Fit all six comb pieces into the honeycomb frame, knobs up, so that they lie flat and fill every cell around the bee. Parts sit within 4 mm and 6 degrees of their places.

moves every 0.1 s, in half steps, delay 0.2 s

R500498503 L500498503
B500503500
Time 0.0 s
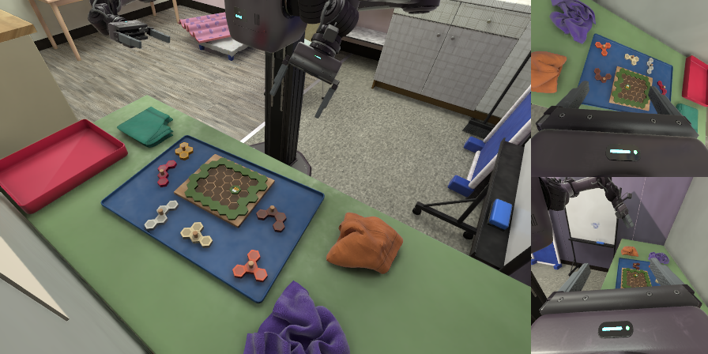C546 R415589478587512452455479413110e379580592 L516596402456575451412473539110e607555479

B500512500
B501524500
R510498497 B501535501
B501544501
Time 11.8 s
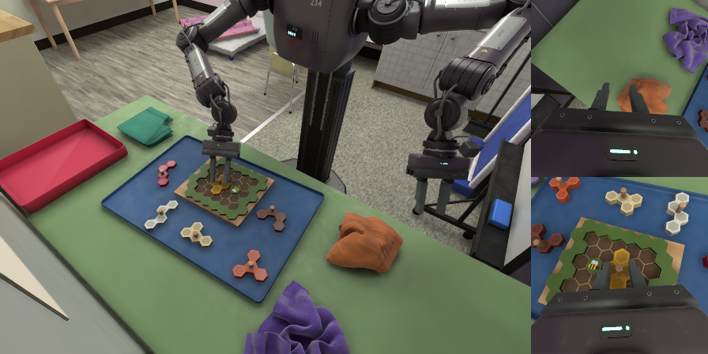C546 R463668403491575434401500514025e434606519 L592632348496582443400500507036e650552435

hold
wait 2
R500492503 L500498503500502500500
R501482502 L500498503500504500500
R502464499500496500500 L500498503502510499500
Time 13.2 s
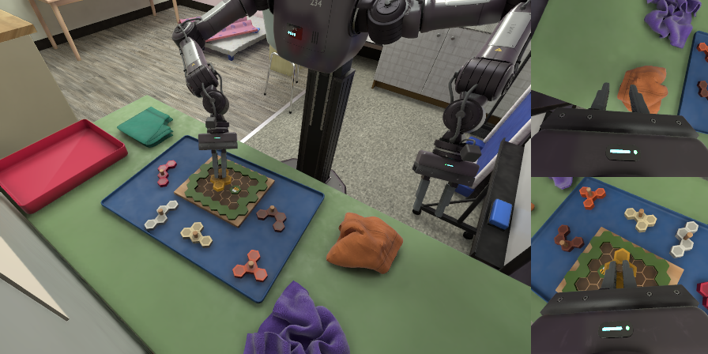C546 R466657399507575434401500490011e432600515 L591632349479586453408500540036e651550438

R518498480500462500500 L496498508506536498500
R516498482500464500500 L498498507506536495500
R516498482500466500500 L498500507506534495500
R514498483500468500500 L498500507505528496500
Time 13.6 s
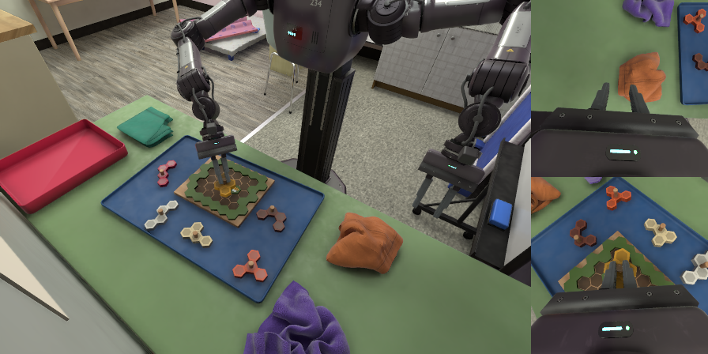C546 R470657393525575439407500462011e433598509 L591632350470588464423500564036e650549437

R513498487500472500500 L499498506503522497500
R509502492498480501500 L499498506500512497500e498514488
R505510496498488501500 L498496504499506498500
R502514499499494498500 L500496503500502500500
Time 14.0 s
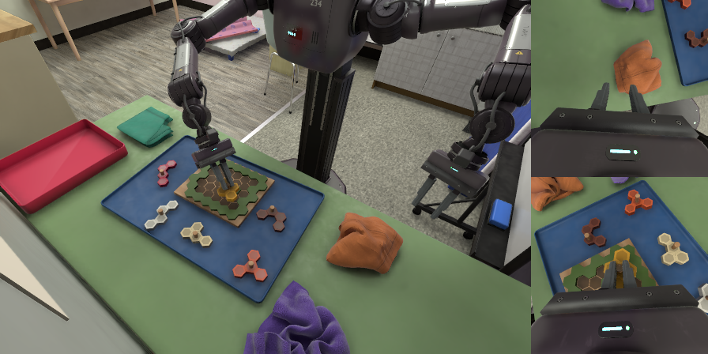C546 R473657389539575447419501441011e436594500 L590632350466590474439500579036e649550433

R501516502
R501518504500498500500
R500514503
R500510503
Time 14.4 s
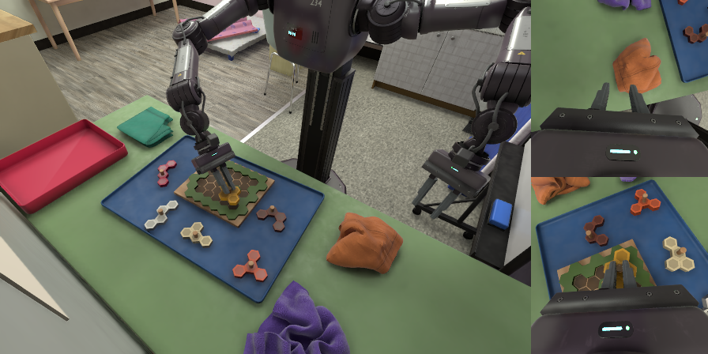C546 R474660388543575449423500436011e438594497 L590632350466591475441500581036e649551433

R500506503
R500504503
hold
hold
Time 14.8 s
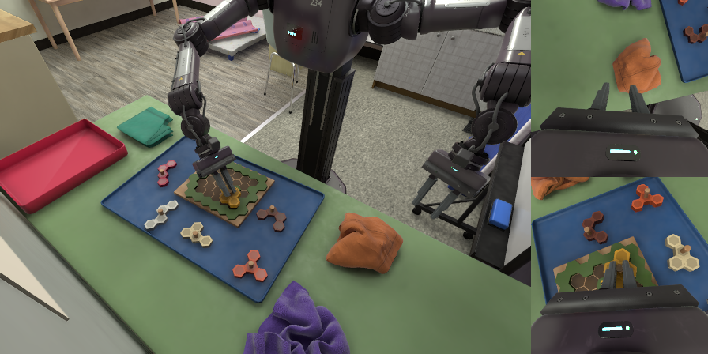C546 R474663388543575449424500435011e439595497 L590632350466591475441500581036e649551433

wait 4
R498498504 L499496506
hold
L499496506
hold
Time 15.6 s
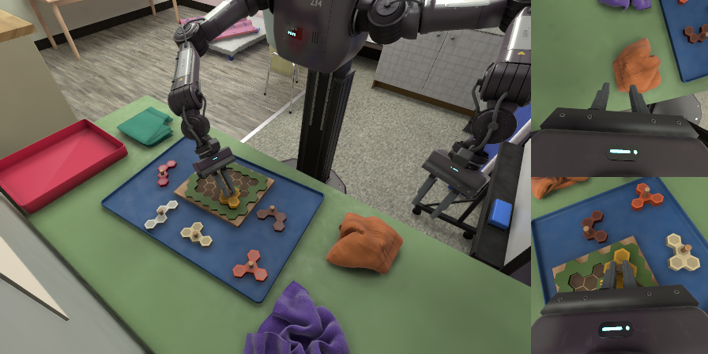C546 R474663388543575449424500435011e439595497 L590632351466591475441500581036e649551433

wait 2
R498498504
R495498507499502498500
R495502507
R497506505
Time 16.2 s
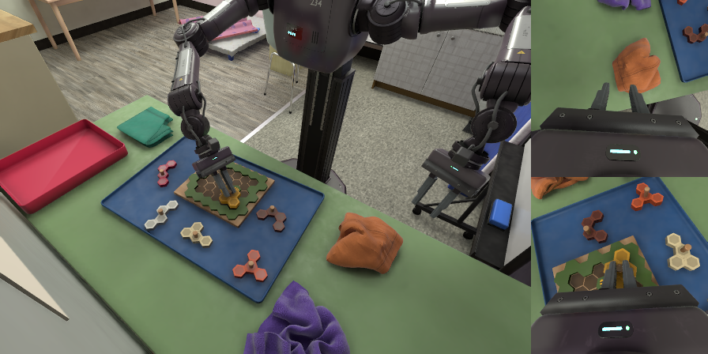C546 R474663388543575449424500436011e439595497 L590632351466591475441500581036e649551433

R500508503
R501508502
R501508502
R500508503
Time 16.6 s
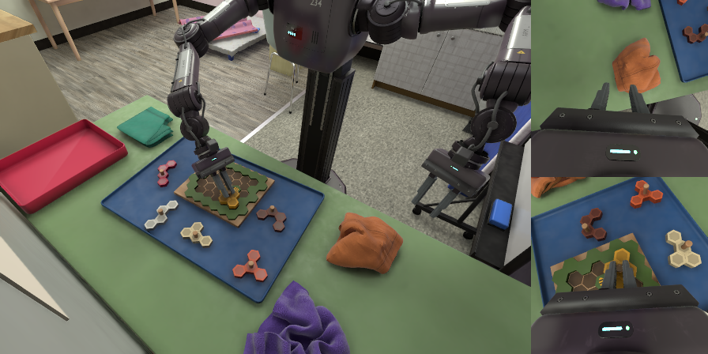C546 R473665389543574449423500436011e438596498 L590632351466591475441500581036e649551433

R499508506
R500510503
R500506503
hold
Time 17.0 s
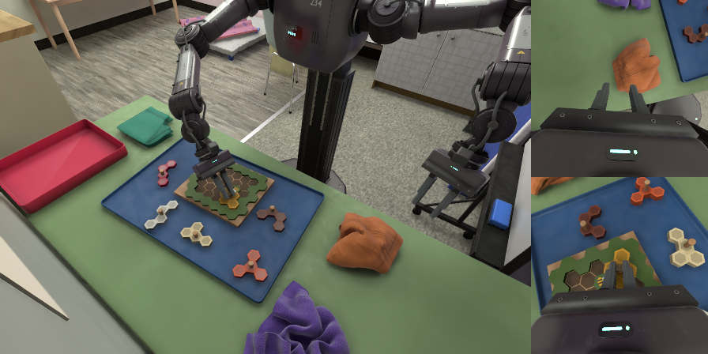C546 R473667389543574449423500436011e439597498 L590632351466591475441500581036e649551433

hold
R501502504500500500512
hold
hold
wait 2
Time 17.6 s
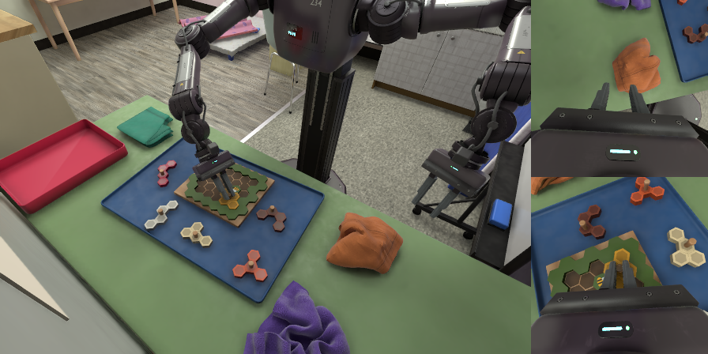C546 R473668389543574448423500436013e439597498 L590632351466591475441500581036e649551433

hold
R500494503 L500498503
R500486503 L497500503
R498474501 L488502502498498501500
R493460501500504500500 L473506499498496501500
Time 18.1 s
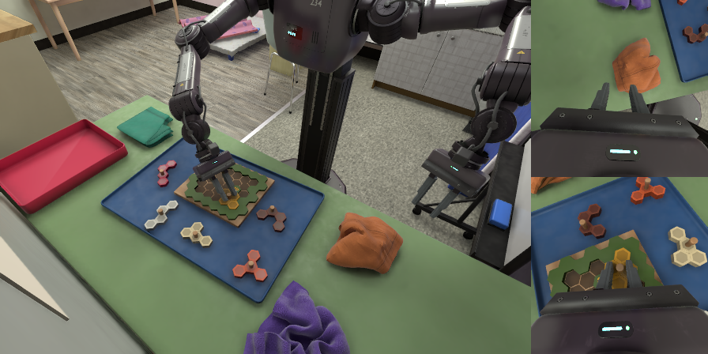C546 R473668389543574449423500436023e439597498 L590632351466591475441500581036e649551433

R484452500498508501513 L456512497497494503500
R472464497500516500500 L432518496495492504500
R459480495500526500500 L418524495495490507500
R447486492499534498500 L408526493495488507500
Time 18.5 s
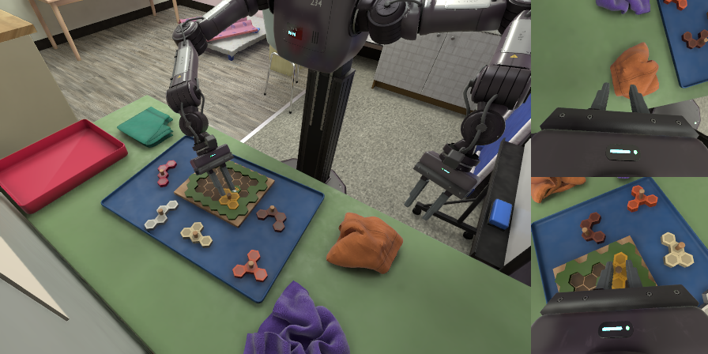C546 R472660389541574447421500439023e437594499 L585634350465590473439500579036e648553431

R440490493499538498500 L403528492494488505500
R434494492500540500500 L401528491494488505500
R431496492500542500500 L404528491494488505500
R432500494500542500500 L404528491492488506500
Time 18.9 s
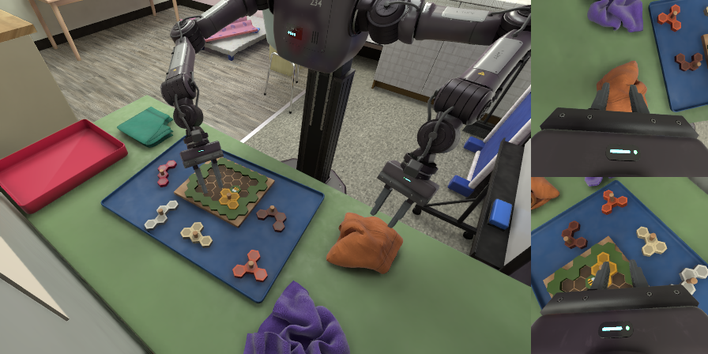C546 R461657387528574439409500459036e434595504 L565640348464587467432500574036e643561421

R432504494498542501500 L403526492492488506500
R432508494498542501500 L403526492494486505500
R434510495500540500500 L404528491494486505500
R437514495500540500500 L404528491491488505500
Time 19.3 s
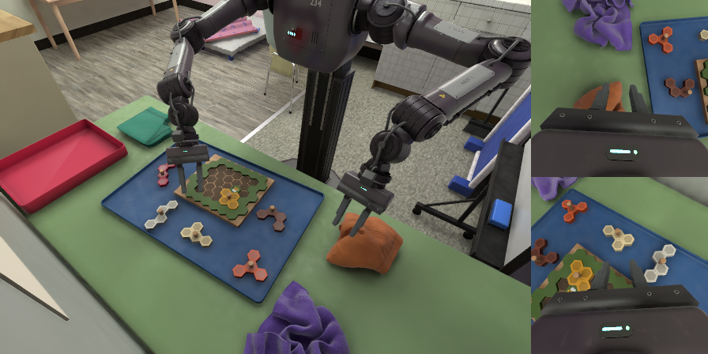C546 R446657385507574433401500490036e434597506 L543647346464584460426500567036e633574410

R441516497500538500500 L404528491491488505500
R452514498500530500500 L404526491492488506500
R463510499498522501500 L406526492494488505500
R480504501498514501500 L408526493493488504500
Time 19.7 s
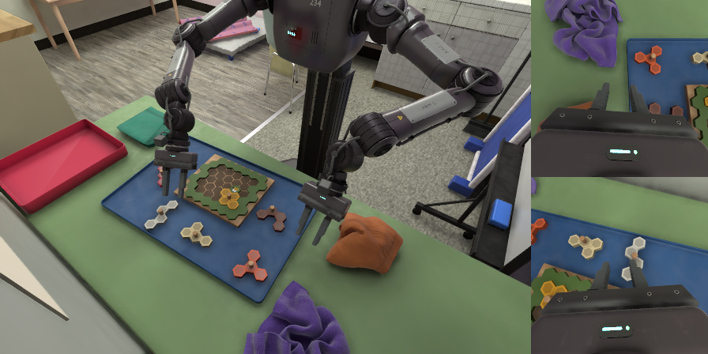C546 R431661383487574434402500520036e435599505 L522654344465581452419500559036e618587402

R491500502 L417524493493490504500
R497498503500502500500 L435518497494492502500
L453510497494494502500
L473504499497496503500
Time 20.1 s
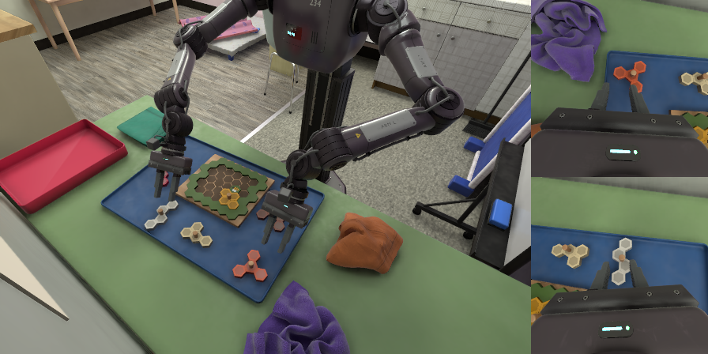C546 R426663383479574436405500531036e436599504 L502660342467577446415500552036e600597399

L490502500
L498498501
L500498503
hold
